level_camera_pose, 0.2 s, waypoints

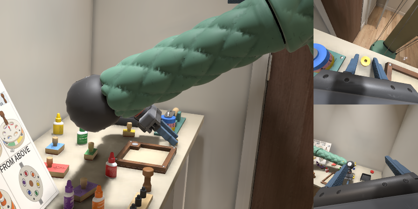R 256 172 1651, -100 7 -4, -6 -37 93, 110. L 90 560 1500, 77 64 -4, -5 0 -100, 40. Base. Camera 580, 2 29 96, 100 -7 0
R564543663400507496494463593110 L522640625577564496495500400040 B500500500

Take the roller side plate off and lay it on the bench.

L522639625576564496495500400040
